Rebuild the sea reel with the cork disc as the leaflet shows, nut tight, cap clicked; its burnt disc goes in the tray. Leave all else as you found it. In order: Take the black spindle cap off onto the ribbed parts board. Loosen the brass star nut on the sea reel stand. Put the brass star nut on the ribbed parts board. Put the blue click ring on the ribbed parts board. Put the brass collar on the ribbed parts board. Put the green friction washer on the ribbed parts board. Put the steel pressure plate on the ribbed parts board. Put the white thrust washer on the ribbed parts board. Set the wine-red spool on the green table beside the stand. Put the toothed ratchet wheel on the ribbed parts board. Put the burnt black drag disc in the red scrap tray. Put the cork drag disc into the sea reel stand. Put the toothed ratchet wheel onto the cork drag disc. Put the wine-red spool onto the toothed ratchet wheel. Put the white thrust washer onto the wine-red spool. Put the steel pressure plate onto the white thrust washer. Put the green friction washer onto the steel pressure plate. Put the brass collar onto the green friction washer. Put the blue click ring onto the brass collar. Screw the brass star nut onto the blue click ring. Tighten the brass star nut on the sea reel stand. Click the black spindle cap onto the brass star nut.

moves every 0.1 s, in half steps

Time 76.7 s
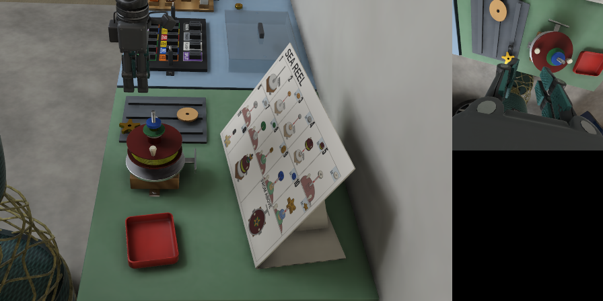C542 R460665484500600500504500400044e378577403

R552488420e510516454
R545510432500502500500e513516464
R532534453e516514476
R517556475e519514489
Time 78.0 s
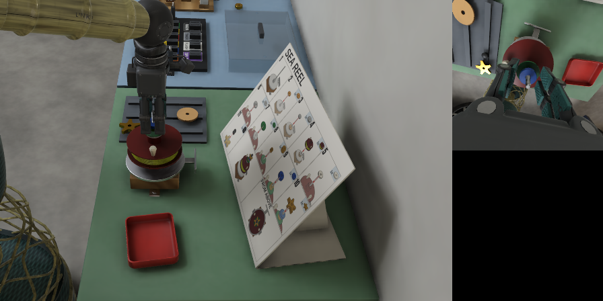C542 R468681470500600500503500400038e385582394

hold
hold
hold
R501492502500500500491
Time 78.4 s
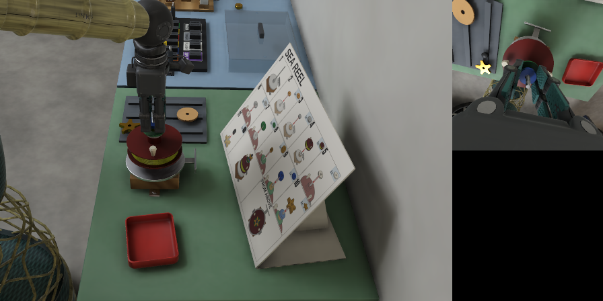C542 R468681470500600500503500400028e385582394

R501482502
R501460502
R500438500e481490495
R500426504e479490498
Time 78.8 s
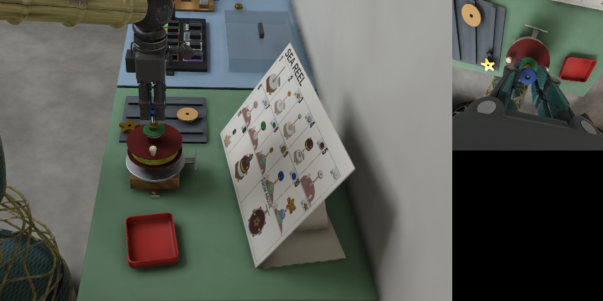C542 R468671470500600500503500400028e382581394

R499426512e481490506
R495444533e491490524
R491470563e503490542
R489492585e513490560
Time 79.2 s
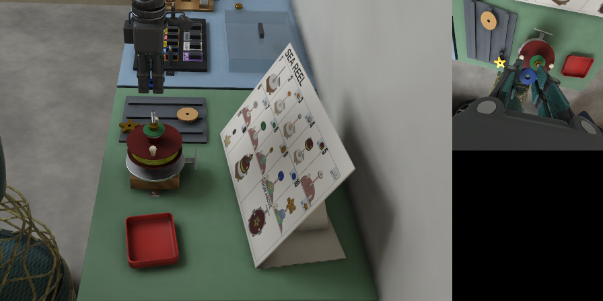C542 R467661480500600500503500400028e380579399

R488500597e516492567
R485502600e517496569
R485502600e515498570
R485506600500498500500e515500570
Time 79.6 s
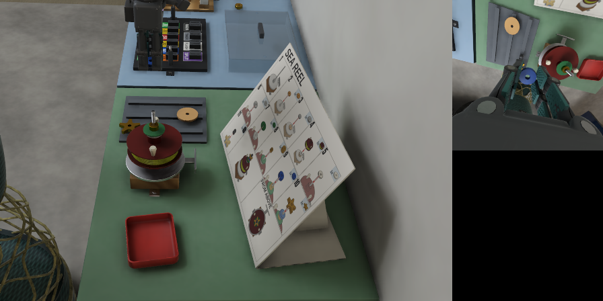C542 R464661502500600500503500400028e384577415

R484514599e518504571
R485528594e517506569
R487538591502500499500e519510568
R488554582e523514562
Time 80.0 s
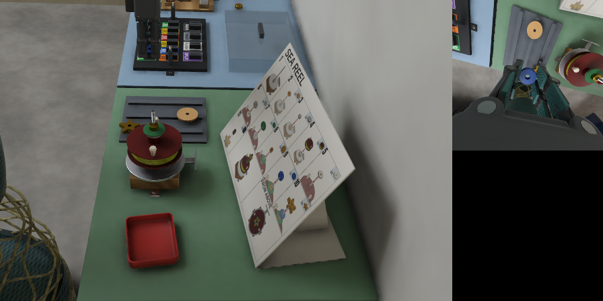C542 R461668523500600500504500400028e388579431

R489570570
R493582553
R494590540
R496594526502498499500e532524532
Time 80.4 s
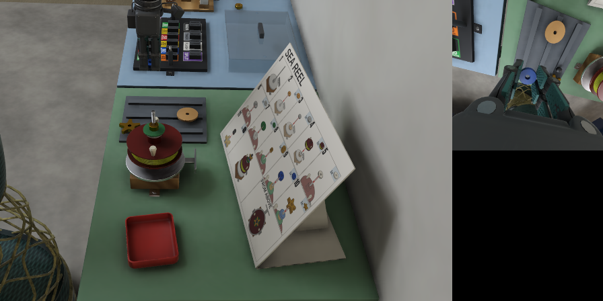C542 R459687534500600500504500400028e393583443

R497598514e533528525
R498596505e530526524
R498588501e532528514
R500566500e538526501
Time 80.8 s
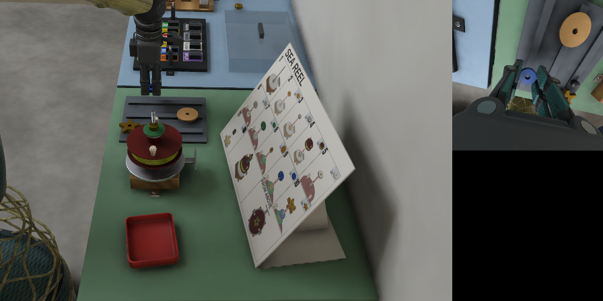C542 R459707535500600500505500400028e400589448

R499544498e534524492
R499522498e520514491
hold
hold
hold
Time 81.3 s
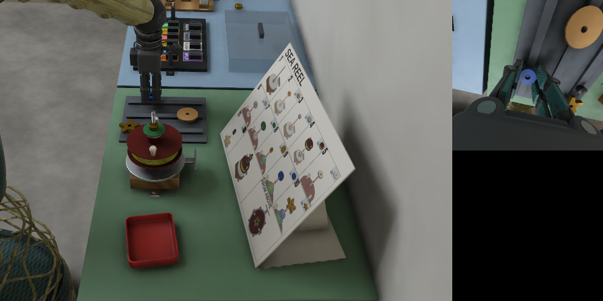C542 R459711535500600500505500400028e405592447

R500500500
R500506500
R500514500
R500516500
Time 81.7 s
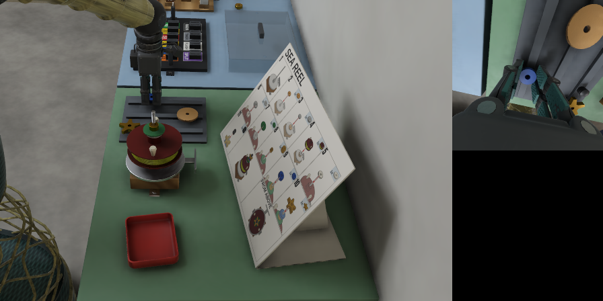C542 R459713535500600500505500400028e406593447

R500512500500500500514
R499506498
hold
R500500500
hold
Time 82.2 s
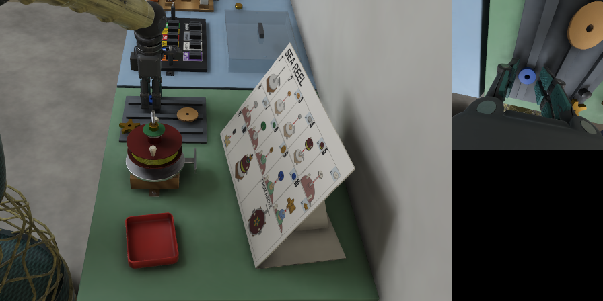C542 R459714535500600500505500400042e406593448

R500488500
R500472500
R500448500
R500426500e480480478
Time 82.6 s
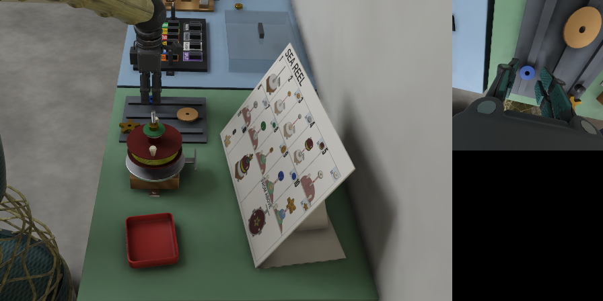C542 R459708535500600500505500400042e404591446

R501408497e477478473
R500404491e473476473
R504402483e470476467
R505404472e472476462
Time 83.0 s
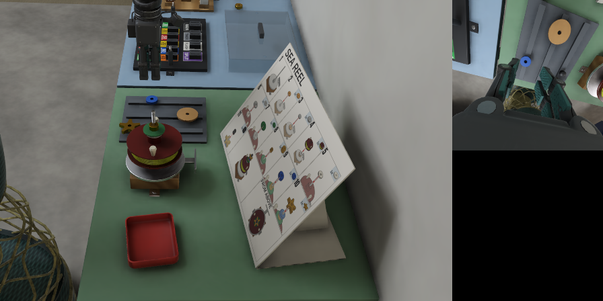C542 R460687533500600500505500400042e398586440

R507412456e473478453
R509420441498502501497e473480444
R510434428e476484436
R513450416500500500496
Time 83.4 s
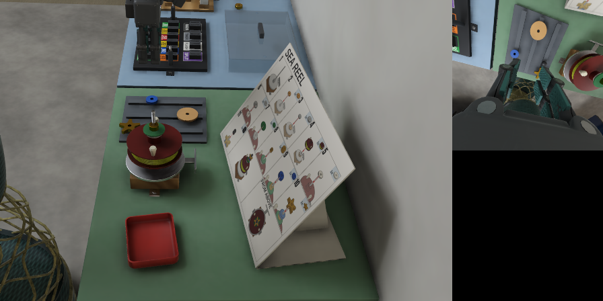C542 R461670520500600500504500400039e392581427

R514466407500500500500
R514476402
R515488404e486500428
R516496401498502501496e489506426
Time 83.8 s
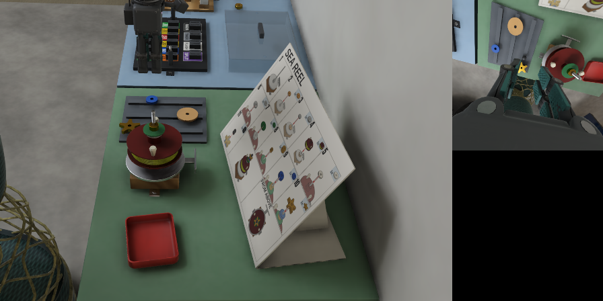C542 R464664499500600501504501400037e387580411

R515500400e486508428
R512500403e483508431
R512504412
R511514425
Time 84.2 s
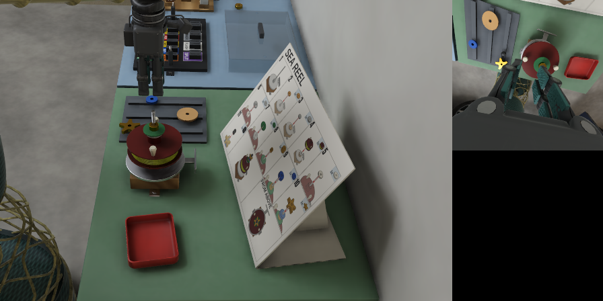C542 R467665478500600500503500400033e384582395

R509534450
R505554472
R503564488e519514489
R501564497
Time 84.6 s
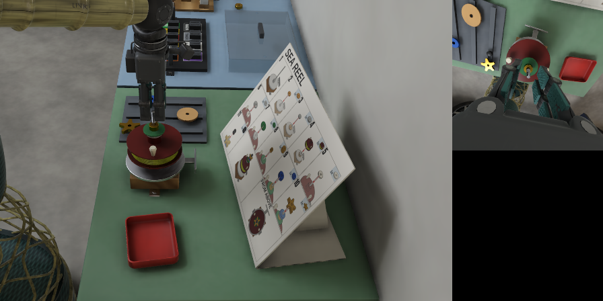C542 R468675470500600500503500400033e385584390

R500550500
R498530501
R498512501
hold
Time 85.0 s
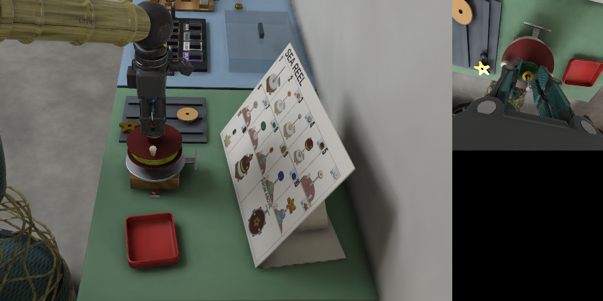C542 R468683470500600500503500400033e388585391

hold
hold
hold
R500500500500500500477
hold
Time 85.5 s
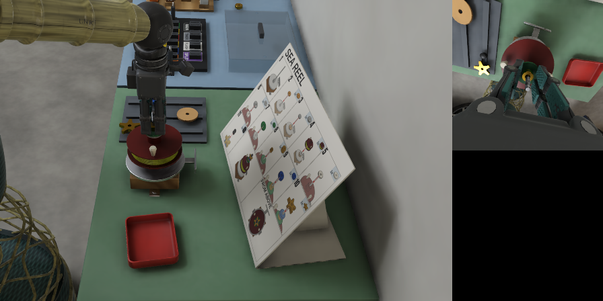C542 R468683470500600500503500400019e388585391

hold
hold
R501498502
R501488502
R498474501
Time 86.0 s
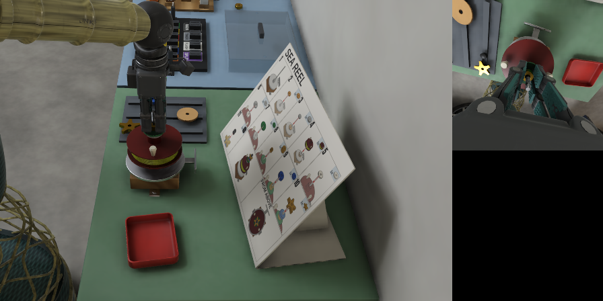C542 R469682470500600500503500400016e388585391

R498450501e486494493
R501430502
R501420502
R500420509
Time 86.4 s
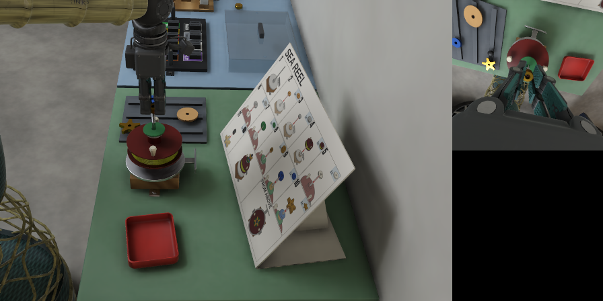C542 R468668470500600500503500400016e383583391

R500440530e496490521
R501468556e512494538
R503492582e523496558
R501502598
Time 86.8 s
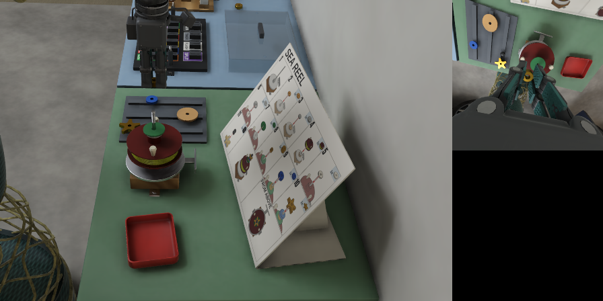C542 R469660481500600500503500400016e385581399

R500512600
R501518598
R502532593e534510568
R502546589e536516563
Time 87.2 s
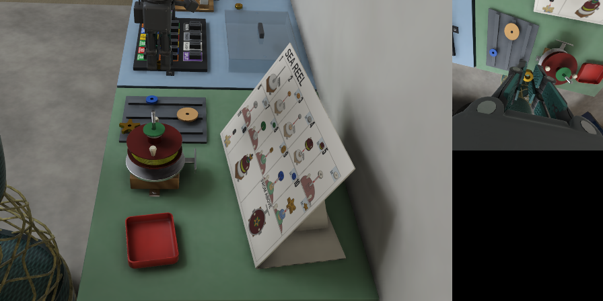C542 R469664503500600499503499400016e391581416

R501564576502498499500e534518557
R500576565e534520553
R501586548e534522542
R501594532e534524533
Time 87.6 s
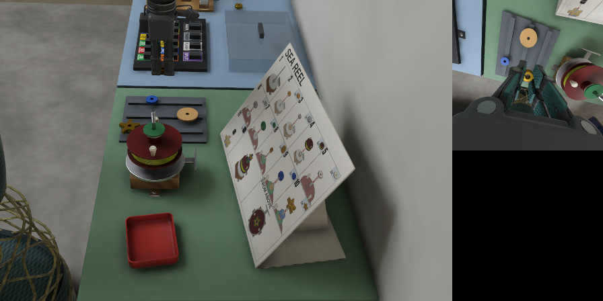C542 R469680518500600499504499400016e399586428

R499598518e533524525
R500596509e531524521
R500592504e530524518
R500582500
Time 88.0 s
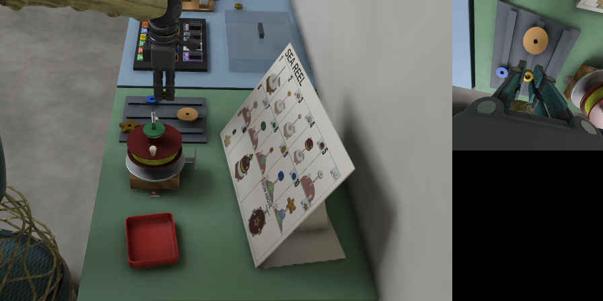C542 R469701521500600500504500400016e406591434

R497558499
R499534498
R500514500
hold
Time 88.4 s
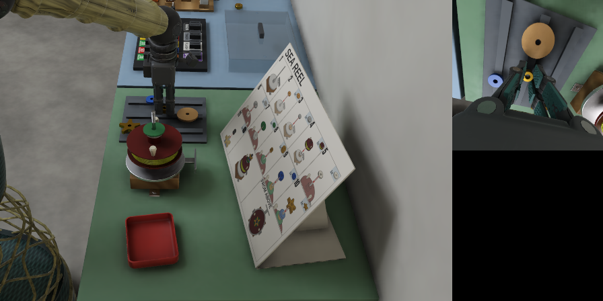C542 R469710521500600500504500400016e408594436

hold
hold
R499504498
R499510498
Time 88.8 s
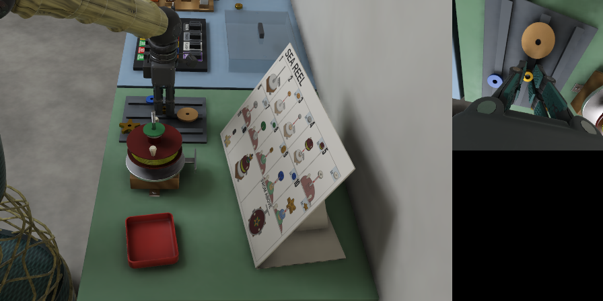C542 R469711520500600500504500400016e408594436

R499514498
R500512500500500500515
hold
hold
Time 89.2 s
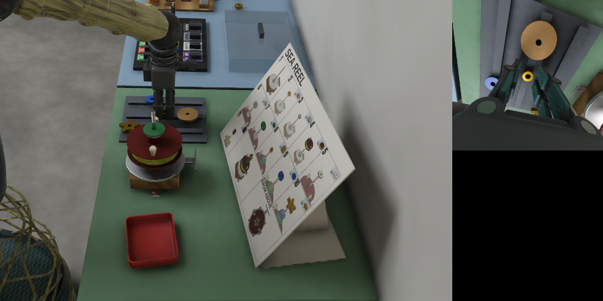C542 R469713520500600500504500400031e409594436

hold
R500498500
R500486500
R500470500
R500442500e486486482
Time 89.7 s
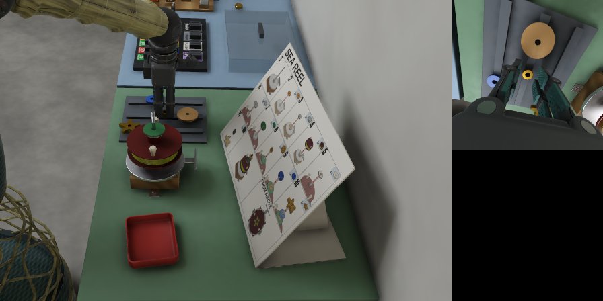C542 R469710520500600500504500400031e408593436

R499416498e476480476
R501398493e468474472
R500396485e466472471
R501398471e464472463
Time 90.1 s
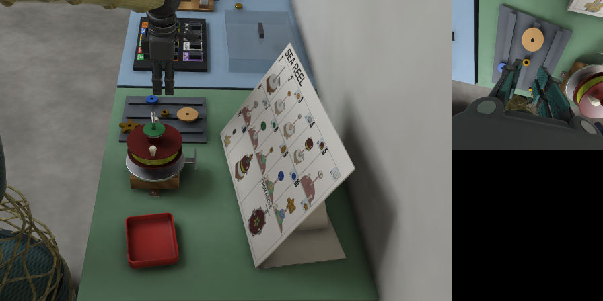C542 R469689519500600500504500400031e401588430

R500402456500500500506e465476454
R499412439e464478444
R499428424499500503510e465482435
R499448409499502503500e467486429
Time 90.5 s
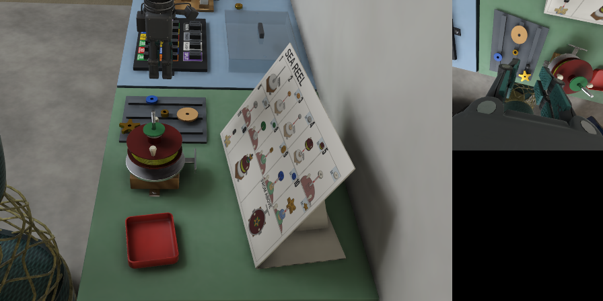C542 R469670506500600500504500400045e393583418

R500462400500502500507e465490421
R497478394e468496418
R497490394498500501506e470500421
R499502404e475504432
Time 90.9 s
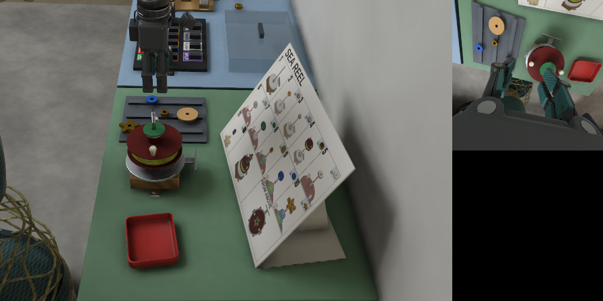C542 R469664483500600501503501400059e386581399

R500516421e483506446
R499542448e497510464
R499562472e512512482
R500574491e520512496
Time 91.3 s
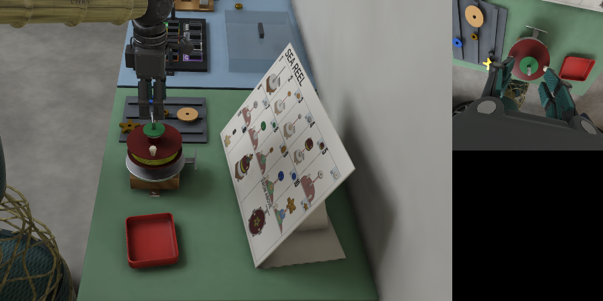C542 R468673470500600500503500400059e385584390

R500574500e523512503
R500558500
R500534500
R498514501
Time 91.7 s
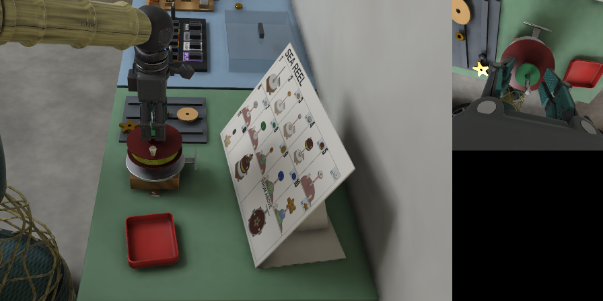C542 R469685470500600500503500400059e389586391

hold
hold
hold
R501500502500500500480
hold
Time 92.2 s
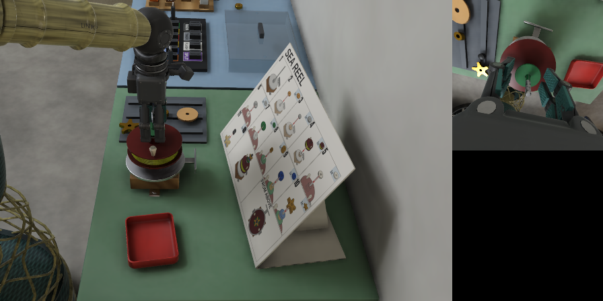C542 R468686470500600500503500400058e389586391

R500500500
hold
hold
R498500501500500500492
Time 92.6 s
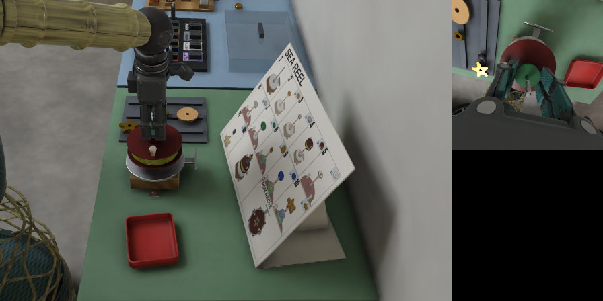C542 R468686470500600500503500400044e389586391

R500492500
R501482502
R501460502
R500436500e480490494
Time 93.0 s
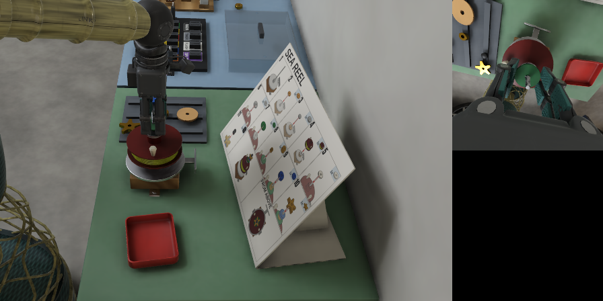C542 R469680470500600500503500400044e387585391

R499416503e475488493
R498412505e474486500
R494428522e482486514
R484454548e492486532
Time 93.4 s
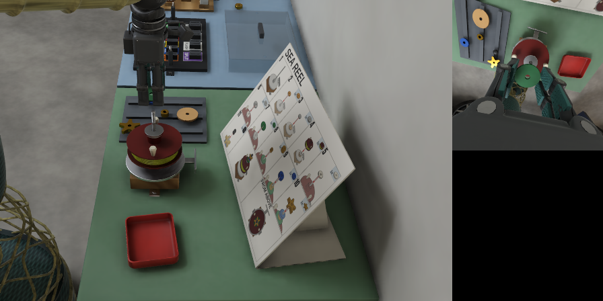C542 R467663473500600500503500400044e382582392

R476482574e499484548
R470496592e504486559
R469500599e507488565
R468500601e506488567
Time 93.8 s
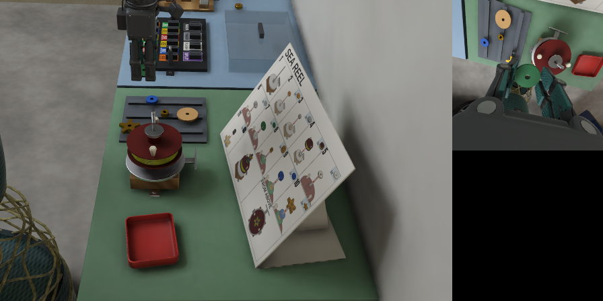C542 R461661493500600499503499400044e383579404

R466504602e506490569
R465510600e506494569
R466520598e508498568
R469530594502498499500e513502569
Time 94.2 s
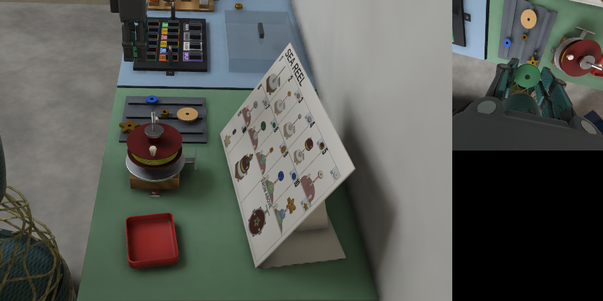C542 R454664515500600499503499400044e384577420

R471548589
R475564577
R479580562
R485590546e529520546
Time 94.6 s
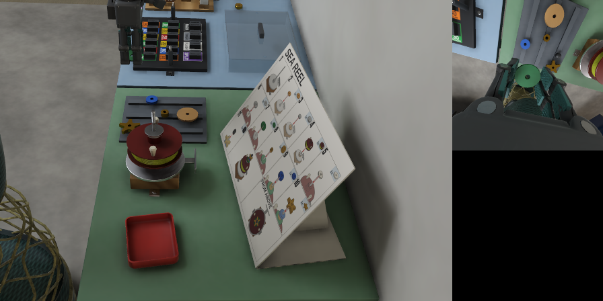C542 R449679531500600500504500400044e387579435

R490600531
R494604516
R497600508500498500500
R497594503e533526525
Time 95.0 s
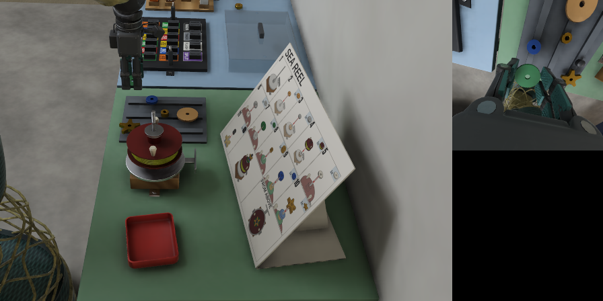C542 R448702535500600499505500400044e394584445

R500576500
R499550498
R497524499
hold
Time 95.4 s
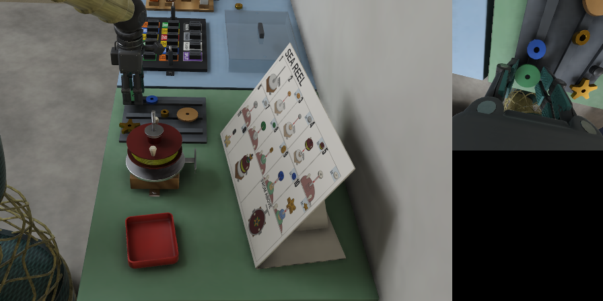C542 R447712535500600500505500400044e398587448

hold
hold
R500500500
R500504500
R500510500
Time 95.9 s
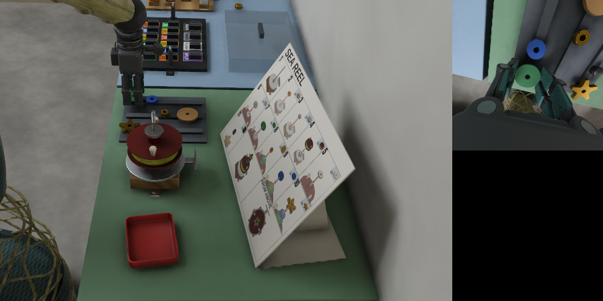C542 R447712535500600500505500400044e398587448

R501514497
R501514497
R500510500500500500514
hold
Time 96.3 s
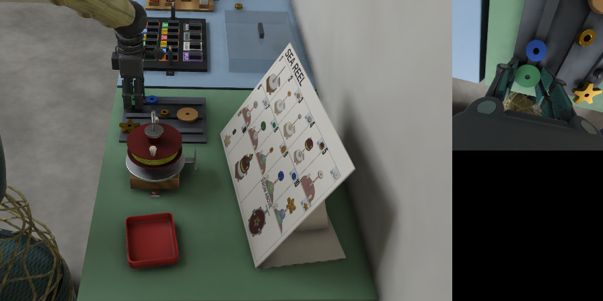C542 R448715534500600500505500400045e399588449

hold
hold
R499492498
R500480500
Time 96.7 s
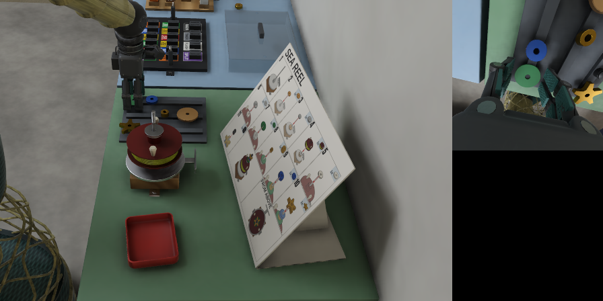C542 R448714534500600500505500400058e399588449

R500458500
R500432500e483482472
R501410497
R502398495
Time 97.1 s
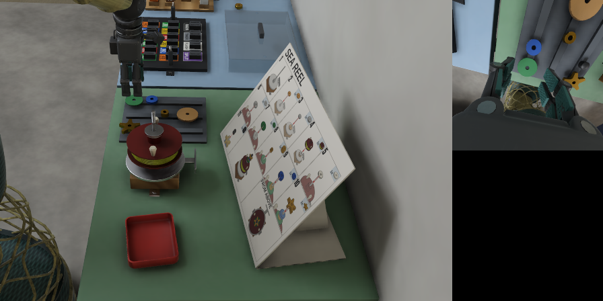C542 R448700534500600500505500400058e395584444

R504398485
R508400474500502500500e475480452
R515406459
R521414443
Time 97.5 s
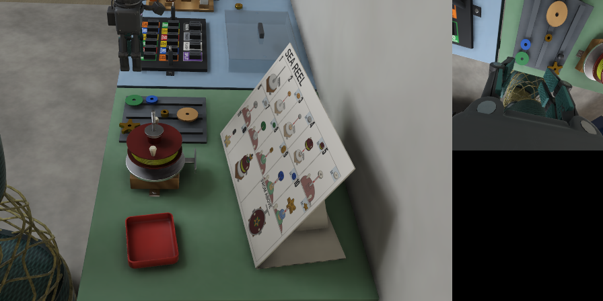C542 R449678528500600500504500400058e388579434

R524428430500500500497
R529446417
R533464407e493500424
R532478403e497506425
